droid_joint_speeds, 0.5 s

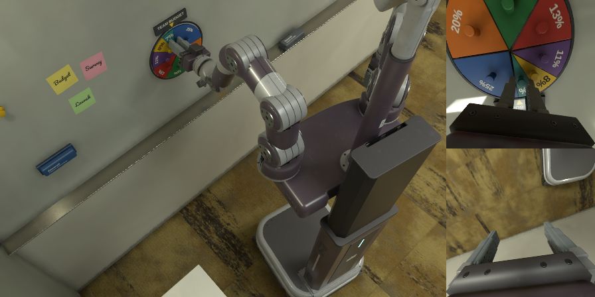R joints 49 41 39 88 0 12 -49, 296 -459 853, 0 0 -100, 0 100 0, 94. L joints 4 2 58 95 9 -65 -22, 585 259 1200, 98 21 0, -20 93 32, 24. Torso joints 799. Base. Camera -430 583 2237, 47 -21 -86, -49 -87 -6

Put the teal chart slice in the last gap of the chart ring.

[0.00, 0.00, 0.00, 0.00, 0.00, 0.00, -0.01, 0.00, -0.03, -0.19, 0.08, 0.22, 0.02, -0.11, 0.01, 0.74, 0.000, 0.000, 0.000, 0.000]
